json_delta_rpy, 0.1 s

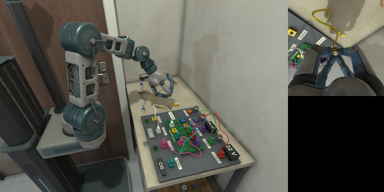R 541 35 125, 53 -10 -84, 84 8 53, 13, tips 0 -22 157, 18 0 156, 0 10 153, -11 0 153. Base. Camera 295 -598 562, 14 82 -56, 98 -20 -5

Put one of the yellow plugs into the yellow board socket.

{"arm": {"position": {"x": 0.3, "y": -3.8, "z": 5.8}, "rotation": {"roll": 5.1, "pitch": 0.8, "yaw": -7.1}, "grip": 0.00, "thumb": {"thumb_x": 0.0, "thumb_y": 1.1, "thumb_z": -1.1}, "index": {"index_x": -2.2, "index_y": 0.0, "index_z": -1.0}, "middle": {"middle_x": 0.0, "middle_y": -1.4, "middle_z": -1.3}, "ring": {"ring_x": 2.4, "ring_y": 0.0, "ring_z": -1.3}}}
